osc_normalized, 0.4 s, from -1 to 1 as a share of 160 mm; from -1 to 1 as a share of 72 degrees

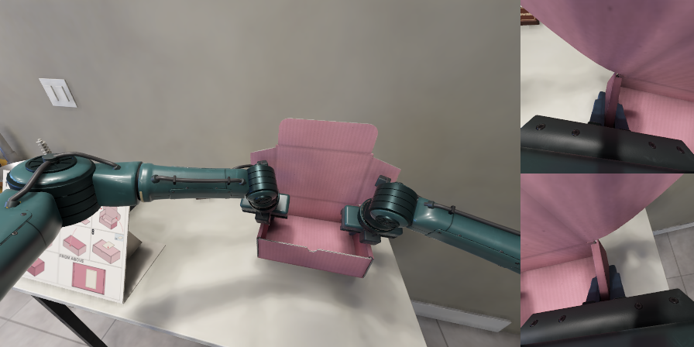R 489 -252 944, 49 -11 -87, -23 -97 0, 9. L 549 -29 946, 49 -11 -87, -23 -97 0, 9. Base. Camera 119 -2 1365, 84 -1 -55, -1 -100 0

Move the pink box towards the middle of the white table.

[0.000, 0.000, 0.000, 0.000, 0.000, 0.000, 0.89, 0.000, 0.000, 0.000, 0.000, 0.000, 0.000, 0.89, 0.362, -0.173, 0.004]
